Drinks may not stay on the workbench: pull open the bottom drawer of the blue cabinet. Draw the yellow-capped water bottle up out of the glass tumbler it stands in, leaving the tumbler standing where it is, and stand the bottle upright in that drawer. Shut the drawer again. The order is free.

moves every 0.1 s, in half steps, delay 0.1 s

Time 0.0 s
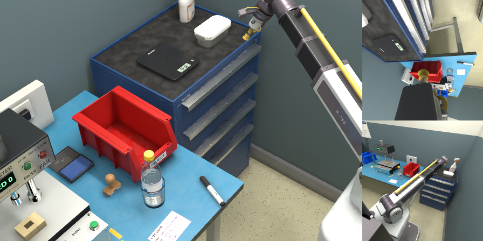C543 R552741616455589500563531429040e584706595

hold
R500502500
R500510500e500510500
R500520500e500520500
R500530500e500530500
R500538500e500538500
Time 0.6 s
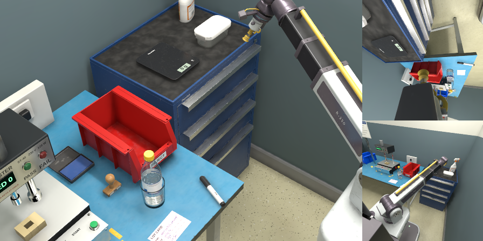C543 R552743616455589500563531429040e584708594

R500548500e500548500
R500558500e500556498
R500554500e500554500
R500550500e500550500
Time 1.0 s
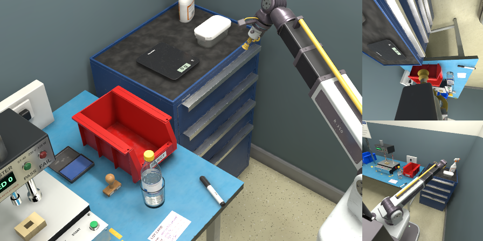C543 R552752616455589500563531429040e584717594

R500546500e500548500
R500550500e500550500
R500550500e500550500
R500550500e500550500
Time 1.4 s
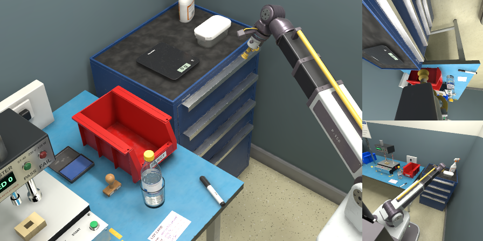C543 R552762616455589500563531429040e584727594

R500548500e500548500
R500548500e500548500
R500550500e500550500
R500550500e500550500
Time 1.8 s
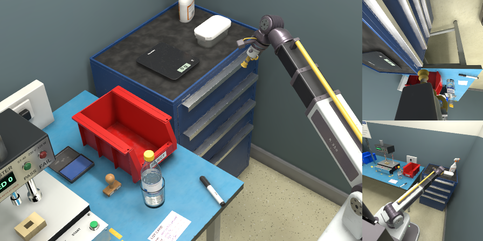C543 R552772616455589500563531429040e584737594

R500548500e500548500
R500542500e500544500
R500546500e500546500
R500546500e500546500
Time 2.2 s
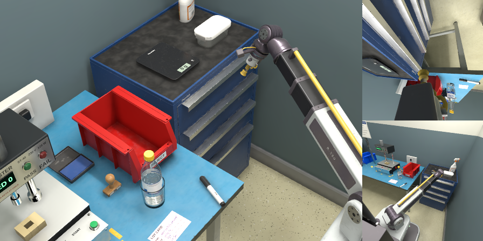C543 R552782616455589500563531429040e584746594

R500546500e500546500
R500542500e500544500
R500546500e500548500
R500548500e500548500
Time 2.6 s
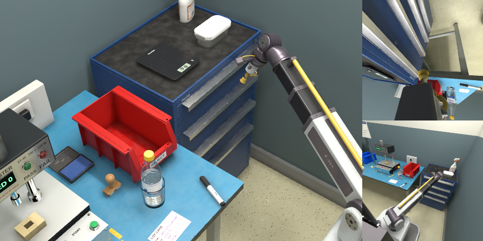C543 R552791616455589500563531429040e584755594

R502546500e500546500
R502540500e500540498
R500532500e500534500
R500522500
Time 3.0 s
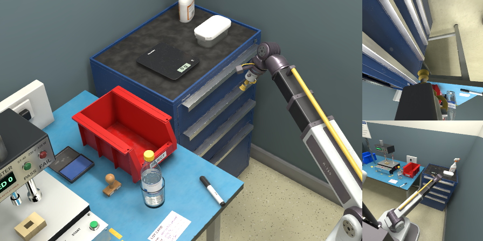C543 R552799616455589500563531429040e584764594

hold
hold
hold
hold
